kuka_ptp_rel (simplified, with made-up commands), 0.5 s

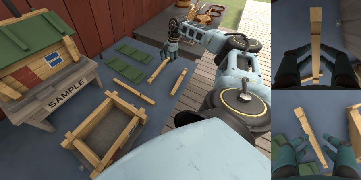R joints 78 75 -82 68 -91 86 -5, 467 -551 873, -1 1 -100, -100 2 1, 34, tips 18 -25 131, 19 25 131, -19 25 131, -19 -25 131. L joints 108 67 -112 97 -84 83 -62, 483 360 911, 1 0 -100, 0 -100 0, 15, tips 19 15 130, 19 -16 130, -19 -15 130, -19 16 130. Torso joints 647. Base. Camera 113 -42 1337, 47 -33 -81, -57 -82 0

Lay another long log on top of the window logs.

R: PTP_REL {A1 -1.00, A2 -0.47, A3 -0.24, A4 -0.95, A5 0.22, A6 -1.25, A7 -0.49}
L: GRIP(0.2)
